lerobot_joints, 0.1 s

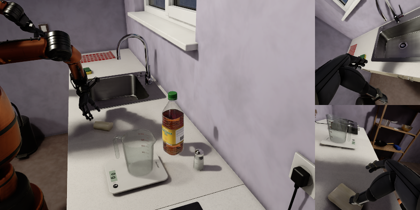R joints 58 65 35 100 85 -95 40, 304 -482 95, 4 -56 -83, -99 -15 5, 74, tips 13 -4 104, 20 83 105, 5 83 105, -8 34 55. L joints -9 42 42 107 -87 63 95, 458 -88 370, 0 0 -100, -100 0 0, 81, tips 13 10 103, 18 -89 104, 3 -89 105, -11 -90 102. Torso joints 353. Camera -554 -1180 681, 82 34 -46, 37 -93 -4
{"right_j1.pos": 58.1, "right_j2.pos": 64.7, "right_j3.pos": 34.7, "right_j4.pos": 100.2, "right_j5.pos": 84.7, "right_j6.pos": -95.0, "right_j7.pos": 40.1, "right_grip.pos": 92, "right_thumb_x.pos": 12.8, "right_thumb_y.pos": -4.0, "right_thumb_z.pos": 104.2, "right_index_x.pos": 20.3, "right_index_y.pos": 82.6, "right_index_z.pos": 105.4, "right_middle_x.pos": 5.4, "right_middle_y.pos": 82.8, "right_middle_z.pos": 105.2, "right_ring_x.pos": -8.4, "right_ring_y.pos": 34.0, "right_ring_z.pos": 55.4, "left_j1.pos": -9.2, "left_j2.pos": 42.5, "left_j3.pos": 42.4, "left_j4.pos": 107.1, "left_j5.pos": -86.9, "left_j6.pos": 62.5, "left_j7.pos": 95.1, "left_grip.pos": 100, "left_thumb_x.pos": 12.6, "left_thumb_y.pos": 10.3, "left_thumb_z.pos": 103.3, "left_index_x.pos": 17.7, "left_index_y.pos": -89.0, "left_index_z.pos": 104.3, "left_middle_x.pos": 3.3, "left_middle_y.pos": -89.5, "left_middle_z.pos": 105.3, "left_ring_x.pos": -10.6, "left_ring_y.pos": -90.1, "left_ring_z.pos": 102.1, "t1.pos": 352.9}

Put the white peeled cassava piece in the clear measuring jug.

{"right_j1.pos": 55.1, "right_j2.pos": 70.5, "right_j3.pos": 34.6, "right_j4.pos": 94.8, "right_j5.pos": 83.6, "right_j6.pos": -96.7, "right_j7.pos": 46.0, "right_grip.pos": 91, "right_thumb_x.pos": 13.0, "right_thumb_y.pos": -3.7, "right_thumb_z.pos": 104.1, "right_index_x.pos": 20.4, "right_index_y.pos": 82.1, "right_index_z.pos": 105.2, "right_middle_x.pos": 5.4, "right_middle_y.pos": 82.7, "right_middle_z.pos": 104.6, "right_ring_x.pos": -8.4, "right_ring_y.pos": 34.0, "right_ring_z.pos": 55.5, "left_j1.pos": -9.2, "left_j2.pos": 42.3, "left_j3.pos": 42.5, "left_j4.pos": 107.0, "left_j5.pos": -86.7, "left_j6.pos": 62.6, "left_j7.pos": 94.9, "left_grip.pos": 100, "left_thumb_x.pos": 12.6, "left_thumb_y.pos": 10.3, "left_thumb_z.pos": 103.3, "left_index_x.pos": 17.7, "left_index_y.pos": -89.0, "left_index_z.pos": 104.3, "left_middle_x.pos": 3.3, "left_middle_y.pos": -89.5, "left_middle_z.pos": 105.3, "left_ring_x.pos": -10.6, "left_ring_y.pos": -90.1, "left_ring_z.pos": 102.1, "t1.pos": 351.5}
